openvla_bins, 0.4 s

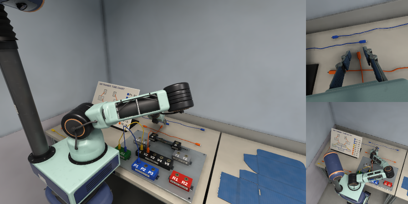R 60 146 1086, 25 40 88, 93 16 -33, 46. Base. Camera 617, 2 -92 -39

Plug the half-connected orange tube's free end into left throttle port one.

128 143 134 128 129 128 47 128 128 128
